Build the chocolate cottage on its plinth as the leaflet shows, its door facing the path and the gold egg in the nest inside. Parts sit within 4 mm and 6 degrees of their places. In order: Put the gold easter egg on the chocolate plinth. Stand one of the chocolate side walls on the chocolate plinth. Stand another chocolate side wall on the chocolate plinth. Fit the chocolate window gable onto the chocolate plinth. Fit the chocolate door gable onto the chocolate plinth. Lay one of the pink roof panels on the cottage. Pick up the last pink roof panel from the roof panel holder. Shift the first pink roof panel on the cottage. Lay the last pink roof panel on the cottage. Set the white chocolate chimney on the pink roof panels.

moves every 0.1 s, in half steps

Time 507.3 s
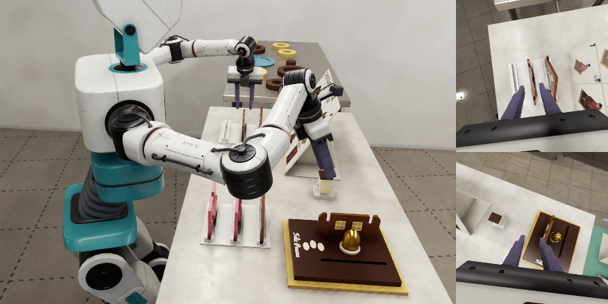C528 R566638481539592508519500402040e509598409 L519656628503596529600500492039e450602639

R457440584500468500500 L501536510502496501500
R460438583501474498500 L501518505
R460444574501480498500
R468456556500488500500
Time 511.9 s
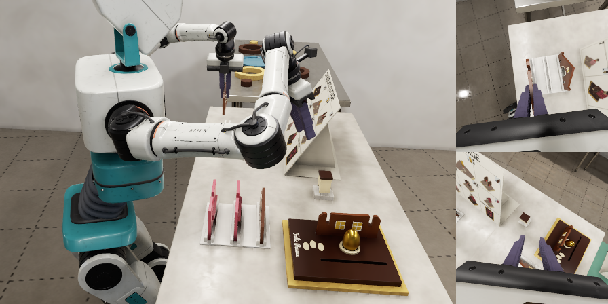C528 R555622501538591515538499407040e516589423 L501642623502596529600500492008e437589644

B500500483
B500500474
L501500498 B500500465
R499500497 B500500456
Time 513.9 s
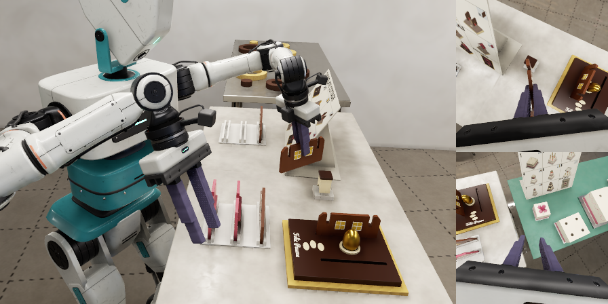C528 R491622394535591479448500415040e405589380 L557642510525596515553500415008e536589574

L499498502 B500500453
R502500501 B500500461
B500500469
L501500503 B500500478
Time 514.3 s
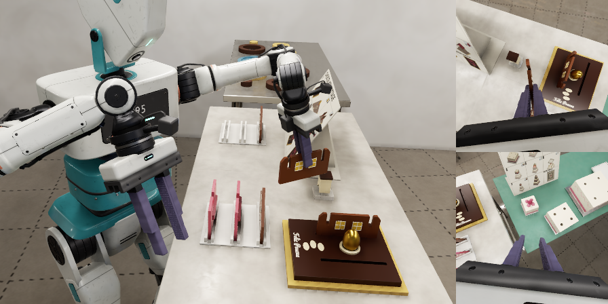C528 R476622386532591475438500422040e389589382 L556641493526596512542500409008e543589559

B500500487
R502500501 L501500503500498500500
hold
hold
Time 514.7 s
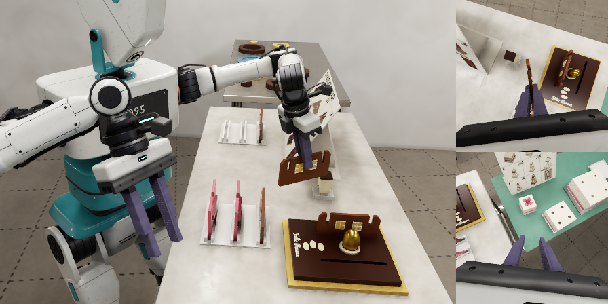C528 R474622385531591474436500423040e386589383 L556642491527596511541500409008e544589557

hold
L511502476500502500500
L525504448500504500500
L538504422500510500500
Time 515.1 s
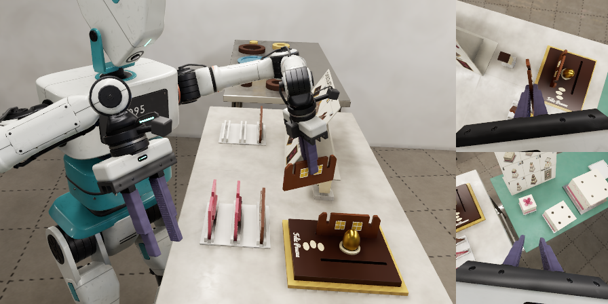C528 R474622385531591474436499423040e386589383 L558642485526596511539500408008e545589552

L545500408498518499500
L549498402498524499500
L551496398498528499500
L550498397498532499500
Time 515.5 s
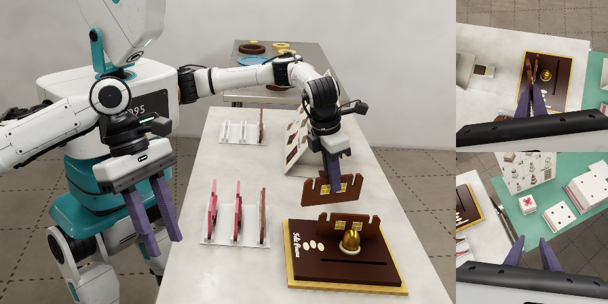C528 R474622385531591474436499423040e386589383 L570642462527596507521501402008e544588534

L550500397498534496500
L548514401498534496500
L544528410498532496500
L532550436498524496500
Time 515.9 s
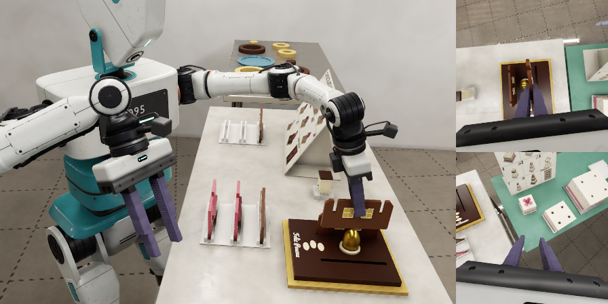C528 R474622385531591474436499423040e386589383 L580647442528596500498500400008e539590515

L519568463498514496500
L511572485
L503566495498504499500
L500552500
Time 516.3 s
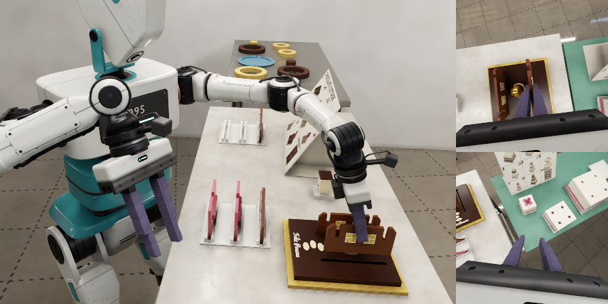C528 R474622385531591474436499423040e386589383 L582661439529596498493500400008e539598512

L499538502
L500520500
L500508500
hold
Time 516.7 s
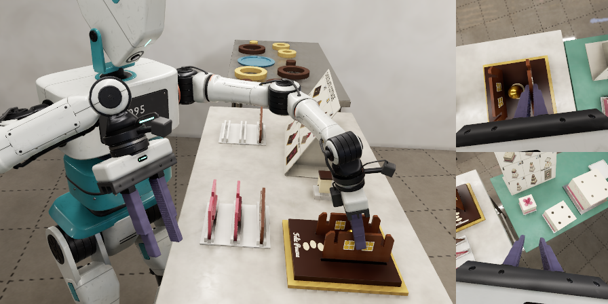C528 R474622385531591474436500423040e386589383 L582666439529596497492499400008e540600512

hold
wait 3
L499504502
L500510504502498501500
L500514504
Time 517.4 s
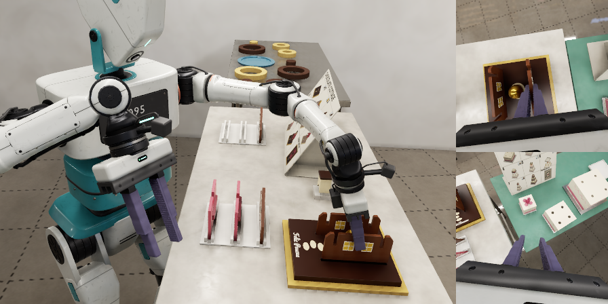C528 R474622385531591474436500423040e386589383 L582667439529596498493500400008e540601512

L499514502
L500516500
L500516500
hold
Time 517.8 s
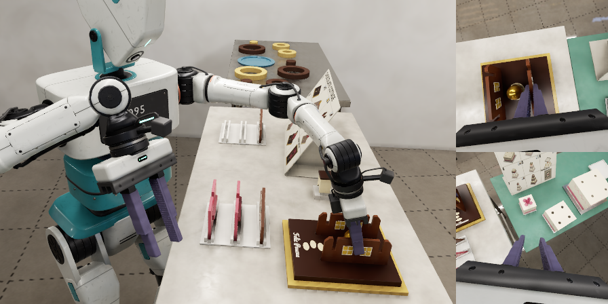C528 R474622385531591474436500423040e386589383 L581671439529596498493500400008e540602512

hold
hold
L500500500500500500515
hold
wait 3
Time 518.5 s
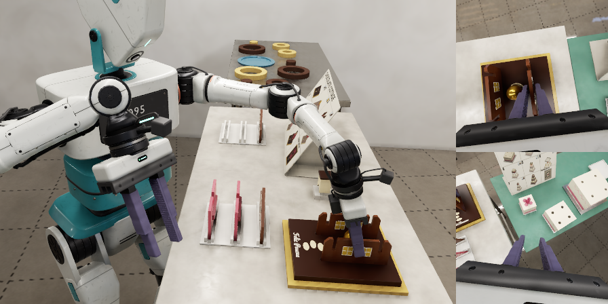C528 R474622385531591474436500423040e386589383 L582671439529596498493500400023e540603512

hold
L496488500
L488466500e501476503
L482442503500502500517
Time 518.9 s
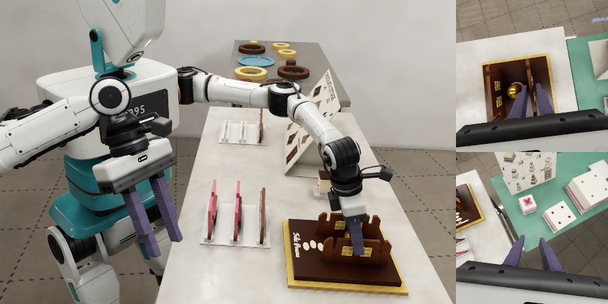C528 R474622385531591474436500423040e386589383 L580668439529596498493500400023e540600513

L475426507
L468426516501510503500
L459436527502524504500
L458450538501532505500
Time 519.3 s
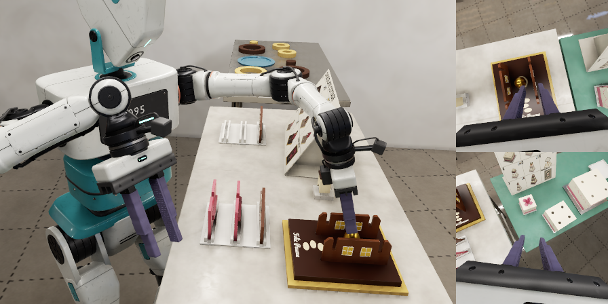C528 R474622385531591474436500423040e386589383 L573653443528596496484500401040e542593519

L457462542501534505500
L457472542501534505500
L459476543500536504500
L460480542500536504500
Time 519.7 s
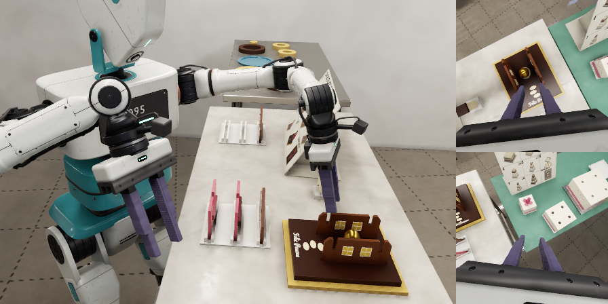C528 R474622385531591474436500423040e386589383 L564645452523597489459500409040e545590534

L460482542500536504500
L461484540500536504500
L463486541498536503500
L463488541498534503500
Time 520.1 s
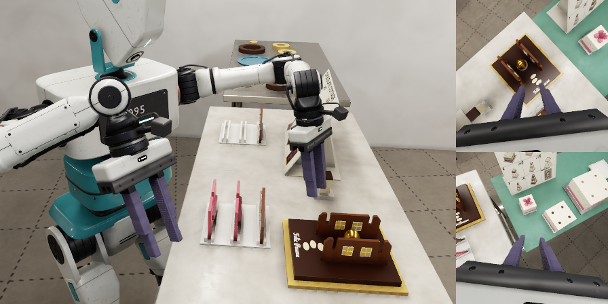C528 R474622385531591474436500423040e386589383 L557642460518597483438498421040e546591547

L463490541499534502500
L463490541497536501500
L461492540497536501500e493502553
L464494539497534501500
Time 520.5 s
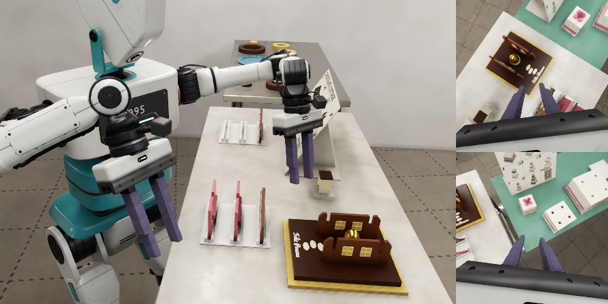C528 R474622385531591474436500423040e386589383 L547639470512596476418496443040e544592559

L464494539496534500500
L462496538496536500500
L463498536495536497500
L466502536495534497500
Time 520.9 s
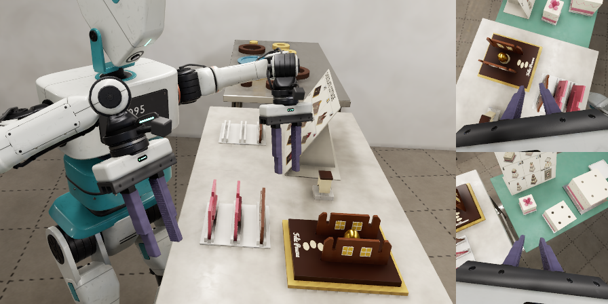C528 R474622385531591474436500423040e386589383 L539638478507595470406496467040e542595570

L463504536495534497500
L464508535494534499500
L463512532492534498500
L467520525493532496500
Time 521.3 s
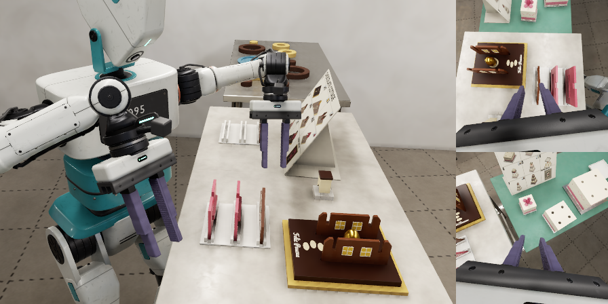C528 R474622385531591474436500423040e386589383 L531640486501593464400498493040e537599582

L472530516495526497500
L481536505497518498500
L490538494
L496530491
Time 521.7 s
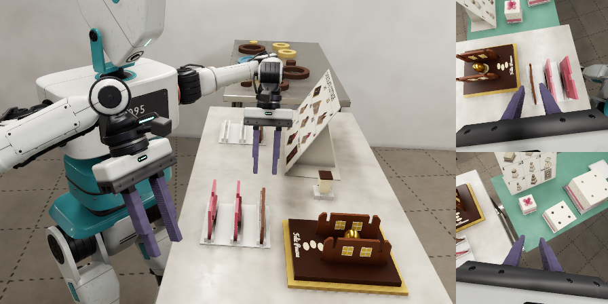C528 R474622385531591474436500423040e386589383 L527647487497592461400500507040e534601586

L501514494500500500500
L501502498
hold
hold
hold
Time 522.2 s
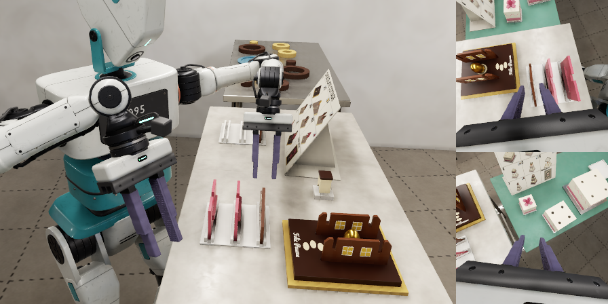C528 R474622385531591474436500423040e386589383 L527649486497592461400500507040e535601586

L500516493
L498536487
L497544485
L498544483
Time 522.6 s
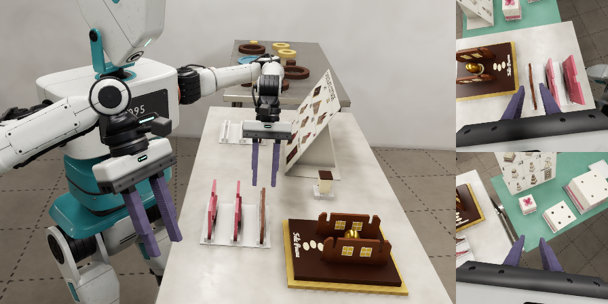C528 R474622385531591474436500423040e386589383 L527655484497592461400500507040e536602584

L498540483498500499500
L500536484498500499484
L500528488
L499522490
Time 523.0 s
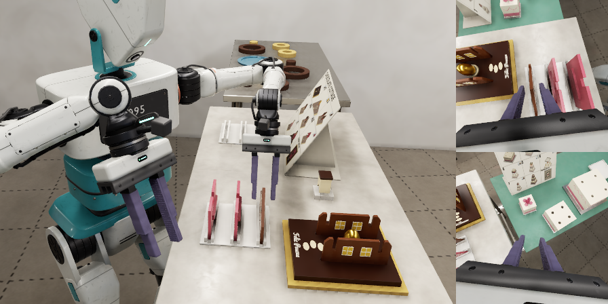C528 R474622385531591474436499423040e386589383 L526663481497592461400500507040e537604582

L500514493
hold
hold
L500498500500500500476
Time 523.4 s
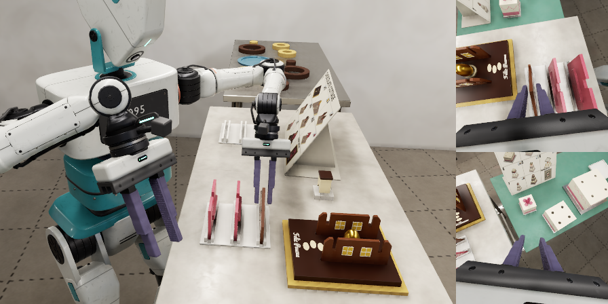C528 R474622385531591474436500423040e386589383 L526665480498592461400500507024e538605581

hold
L500500500
hold
Re500500500 L500496500e499492502
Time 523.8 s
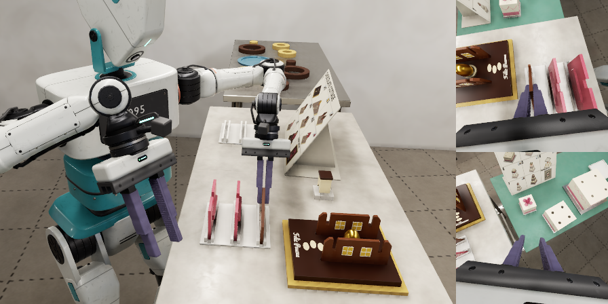C528 R474622385531591474436500423040e386589383 L526665480497592461400500507008e538605581

L500478500
L500456500
L499452502
L500460500
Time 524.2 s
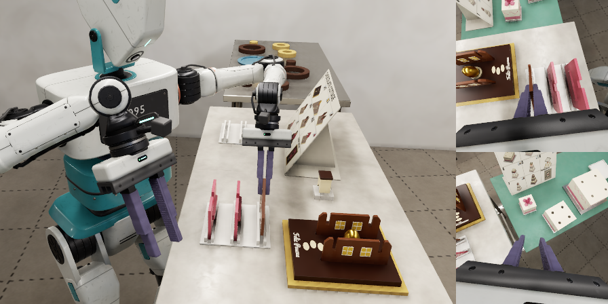C528 R474622385531591474436500423040e386589383 L526657480497592461400500507008e538602581

L500476500
hold
hold
hold
L522492490
